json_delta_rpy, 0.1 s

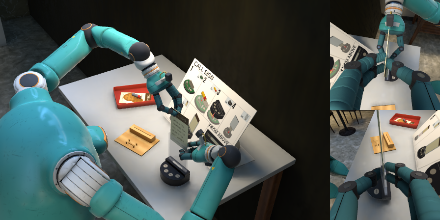R 440 -137 151, -8 85 -52, 99 11 2, 1, tips 0 -11 145, 12 7 146, -12 7 146. L 430 -81 294, 22 -64 -74, -97 -21 -11, 0, tips 0 8 144, 12 -4 146, -12 -4 146. Base. Camera -204 -968 1134, 44 66 -61, 84 -54 2

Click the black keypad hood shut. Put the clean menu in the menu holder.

{"right": {"position": {"x": 1.2, "y": 0.3, "z": -0.1}, "grip": 0.00}, "left": {"position": {"x": 1.6, "y": 0.5, "z": -13.9}}}
